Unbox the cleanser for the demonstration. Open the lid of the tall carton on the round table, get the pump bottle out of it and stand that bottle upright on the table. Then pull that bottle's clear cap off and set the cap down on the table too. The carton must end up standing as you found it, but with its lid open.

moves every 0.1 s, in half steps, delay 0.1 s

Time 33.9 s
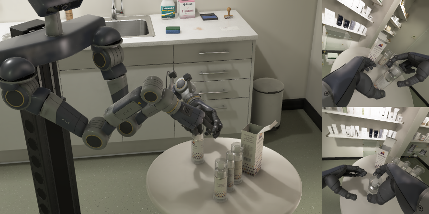C527 R525695593518589542592500461058t515510624i523583626m506583625r490540567l478539560e437702601 L530704606471537412405500531078t515500625i521407626m504407626r487406621l472405607e459734673

hold
hold
R498500497
hold
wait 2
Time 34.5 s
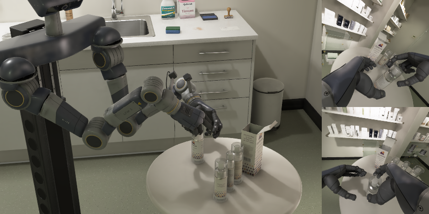C527 R525695592518589542592500461058t515510624i523583626m506583625r490540567l478539560e437702601 L530704606471537412405500531078t515500625i521407626m504407626r487406621l472405607e459734673

R497498502t500505500i500496500m500495500 L490506483t500496500i500505500m500505500r500505500l500504502
L484514465
Rt500505500i500496500m500495500 L480520453t500496500i500504500m500505500r500505500l500504501
Rm500499500 L481520450t500496500i500505500m500505500r500505500l500505501
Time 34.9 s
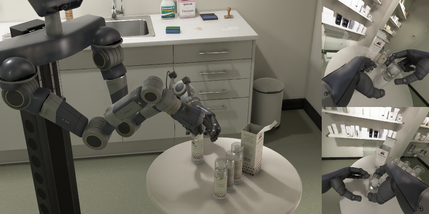C527 R525695593518589542592500461050t515514624i523580626m506579625r490540567l478539560e437702601 L528706601471537412405500531070t515496625i521411625m504411626r487411621l472409608e458734674

R496498501t501513499i500493499m500494499r500501498l501500498 L481518454t500496500
Rt502524495i499488498m500488497r500500497 L484514465t500496500
Rt500498500i501500500m501500500r501500500l500500501 L489508481t500492500i500504500m500502499
Rt499492500r500500501 Lt500498500i500501500m500501500
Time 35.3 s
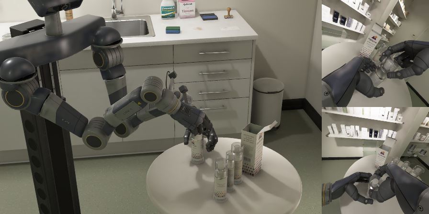C527 R524695593518589542592500461036t516523624i523574625m506576625r490540565l479540558e437702601 L525710592471537412405500531061t515492625i521415625m504415626r487415621l472413609e455735674

Rt499491501i501504501m501502501
Rt500502501i500496500m500496500 L498498501t500497500i500504500m500504500r500504500l500504500
Ri500494500m500495500 Li500505500m500505500r500505500l500505500
Rt500506500i500493500m500494500 Lt500496500i500505500m500505500r500505500l500504500
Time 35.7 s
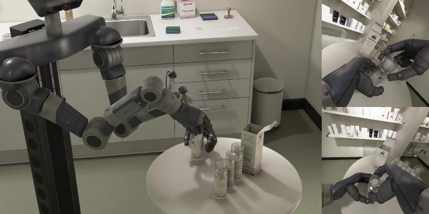C527 R524695593518589542592500461042t515518625i524574626m507575626r490540566l478540560e437702601 L525711592471537412405500531054t515488625i521419626m504418625r487417621l472416609e455735674

Ri500494500m500499500 Lt500496500i500505500m500505500r500505500l500504500
Rt500501500 Lt500496500i500505500m500505500r500505500l500504500
Rt501514497i499494498m499493498r500500499l501500499 Lt500496500i500505500m500505500r500505500l500504500
Rt502525494i498490497m499488496r500500497l501500497 Lt500496500i500506500m500505500r500505500l500504500
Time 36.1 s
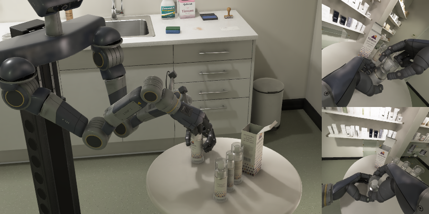C527 R525695593518589542592500461038t515519625i524570626m507574626r490540566l478540560e437702601 L525711592471537412405500531043t516483625i521425626m504425625r487424621l472421609e455735674

Rt502523494 Lt499496500i500506500m500505500r500505500l500505500
Rt502524493i498488497m500488496r500500497l501500497 Lt499501500i500506500m500501500r500505500l500505500
Rr500500497 Lt500494499i500503499m500502499r500507500l500508500
Rl500500498 Lt501479495i500509497m500505498r500502500
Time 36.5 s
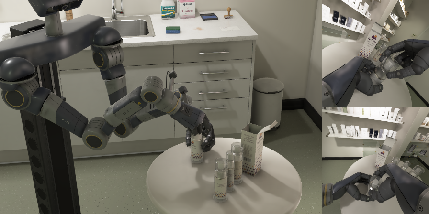C527 R524695593518589542592500461034t515522624i524569625m506573625r490540562l479540556e437702601 L525711592471537412405500531039t515483625i521431626m504428626r487429622l472427609e455735674

Rr500500497l500500498 Lt503467490i499514495m500508497r500503499
Lt503464488i499516495m500509497r501505499
R497494500r500501497l500501498 Li499517495m500510497r501505499l500501500
R496490501
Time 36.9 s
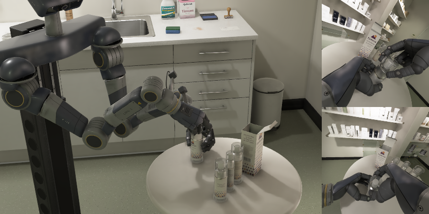C527 R525695593518589542592500461034t515522624i524570626m506573625r490540559l479540554e437702601 L525711592471537412405500531035t516480624i521431625m504429625r487429622l472432609e455735674

R496484501t502524493i498487496m500486495r500501498l500501498
R496478501t503528492i498485496m500484495r500501498l500501498
R497468500t503531490i498483495m500483494
R497458500t504532489m499482494r500501499
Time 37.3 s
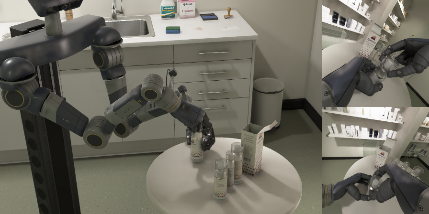C527 R525693593517589542592501461034t514523624i524569625m506573625r490541557l478541551e438701601 L525710592471537412405501531034t517479624i521431625m504429625r488430622l472433609e455735674

R496458498t504529490i498485495m499484494r500502499
R496458501t503523494i498488497m500487496
R497458500 Lt500467489i500518495
R497464500
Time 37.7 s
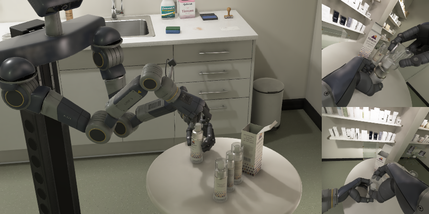C527 R524683593518589542592500461034t515522624i524569625m506573625r490543556l478542551e441695600 L525711592471537412405500531034t517479624i521431625m503429625r488430622l472433609e455735674

R497472500
R497482502
hold
hold
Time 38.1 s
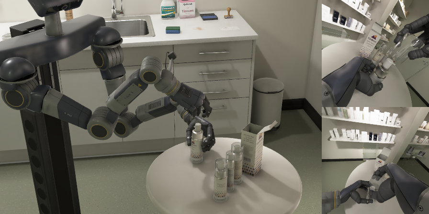C527 R524678593518589542592500461034t515522624i524569625m506573625r490543556l478542551e443691600 L525711592471537412405500531034t517479624i522431625m504429625r488430622l472433609e455735674

R497498500
hold
R495498496t502522494i499490497m499489496 Lt499474493i499514497m501508498r500504499
R483502483t502518496i499491498m499490497 Lt499491498i500505499m500503499r500501500
R467506465t502516496i499492498m500491497 Lt500501500i500499500m500499500r500499500l500499500
R450512445t501514497i499493498m500492498 Lt500502500i500498500m500498500r500498500l500497500
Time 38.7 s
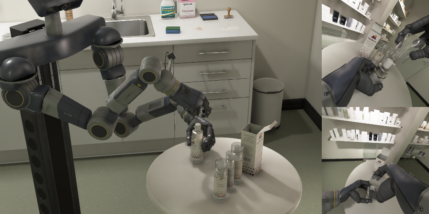C527 R523678591518589542592500461034t515522624i524569625m506573625r490543556l478542551e442691599 L525711592471537412405500531035t517480624i521431625m504429625r487429622l472433609e455735674

R443522435t501513497i499494498m500493498 Lt500502500i500497500m500497500r500496500l500496500
R454550447t501512498i499495499 Lt500503500i500496500m500496500r500496500l500495500
R468580466m500494498 Lt500510500i500489500m500489500r500489500l500484500
R483596487t501511498e462562513 Lt499514500i500484500m500485500r500485500l500479499
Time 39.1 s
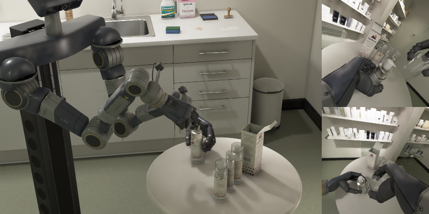C527 R513685579518589542592500461035t515521624i524569625m506573625r490543556l478542551e438699594 L525710592471537412405500531042t516483624i522427625m504425625r487425622l472429609e455735674

R495600496m500494499e463558520 L498498504t499511500
R498594501i499495499 L500492517t499505500
R497582502t500511498 L506486532
R497560502 L513478545
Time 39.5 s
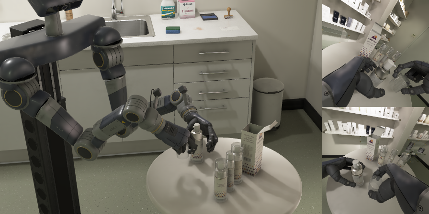C527 R512706577518589542592500461035t515521624i524569625m506573625r490543556l478542551e429712597 L525710593471537412405500531070t515496625i522412626m504411625r487411622l472408608e455735674

R498542501 L515472554502500499500
R498530501 L517466557508500497500
R498524501t501508499i499496500m500496499 L518456559514500495500
R497512500t500503500i500499500m500498500 L518444561520500493500
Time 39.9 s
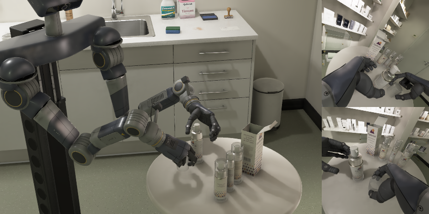C527 R512717577518589542592500461035t515521624i524569625m506573626r490543556l478542551e425717599 L529704604472540413405500531071t515496625i522411625m504410625r487411622l472408608e459734673

Rt500499500i500501500m500501500 L517438560526500491500
R497498500t500498500i500502500m500502500 L514448549524502492500
Rt500497500i500503500m500504500 L509462536516502495500
Rt500496500i500504500m500504500 L503480518509500498500
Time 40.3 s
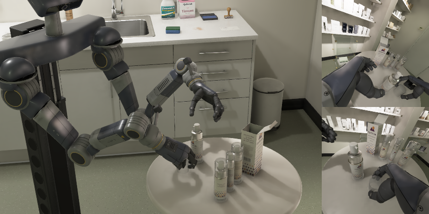C527 R512719577518589542592500461039t515519624i524571626m506574626r490543556l478542551e424718599 L533693617474555420405500531071t515496625i522411625m504410625r487411622l472408608e473727669

Rt500493500i500510500m500507500r500498504l501499504
Rl500499503
Rr500498507l501498506
Rl500500503
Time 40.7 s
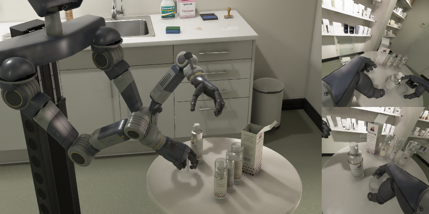C527 R512719577518589542592500461053t514513624i524580626m506581626r490541559l478541554e424718599 L534691620475558423405499531071t515496625i522411625m504410625r487411622l472408608e477725669

Rl500500503
Rr500500502l500500502
Rr500500502 L499500498
Rr500500502
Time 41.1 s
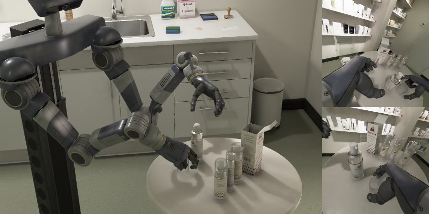C527 R512719577518589542592500461056t515511624i524582626m506582626r490540564l478540558e424718599 L534691619475558423405499531071t515496625i522411625m504410625r487411622l472408608e477725669

Rl500500501
hold
Rl501499501
R497490500
R497474500
R497454500
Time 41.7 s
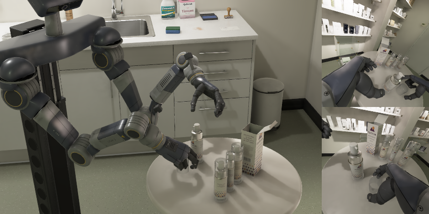C527 R512718577518589542592500461056t515511624i524582626m506582626r490540566l479539560e424717599 L534691619474558423405499531071t515496625i522411625m504410625r487411622l472408608e477725669

R496434501
R488420504495498496500
R473416507487496492500
R457420512482494489500
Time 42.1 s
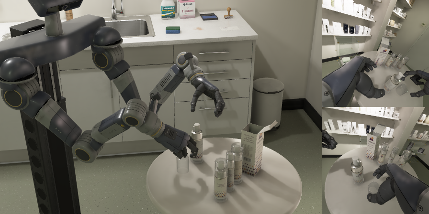C527 R511705577518590541592498461056t515511624i524582626m506582626r490540566l479539560e429712597 L534691619475558423405499531071t515496625i522411625m504410625r487411622l472408608e477725669

R447428516475490486500
R443438517472490486500
R445444516474490485500
R452452513479492488500
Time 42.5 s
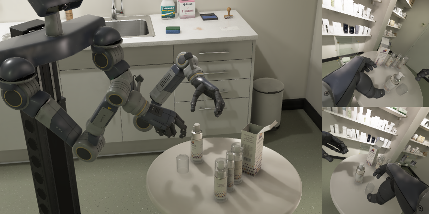C527 R501689580526593525593483468056t515511624i524582626m506582626r490540566l479539560e429712596 L534691619474558423405499531071t515496625i522411625m504410625r487411622l472408608e477725669

R463464510484494492500
R476478505491496494500
R488490501496498498500
hold
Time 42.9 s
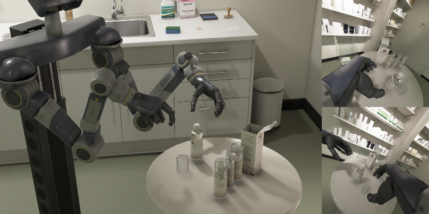C527 R493681582532594515593472475056t515511624i524582626m506582626r490540566l479539560e429712596 L534691619474558423405499531071t515496625i522411625m504410625r487411622l472408608e477725669

hold
hold
hold
hold
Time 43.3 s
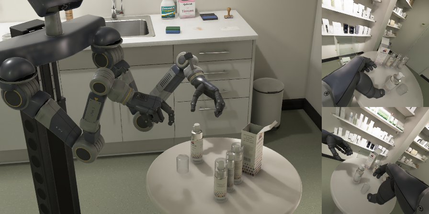C527 R493681581532594514593472476056t515511624i524582626m506582626r490540566l479539560e429712595 L534691619475558423405499531071t515496625i522411625m504410625r487411622l472408608e477725669

hold
hold
hold
hold
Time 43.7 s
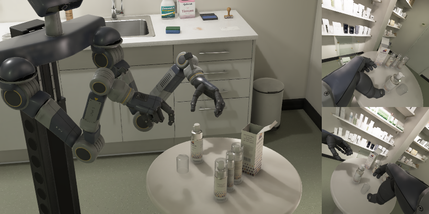C527 R493681581532594514593472476056t515511624i524582626m506582626r490540566l479539560e429712595 L534691619475558423405499531071t515496625i522411625m504410625r487411622l472408608e477725669

done
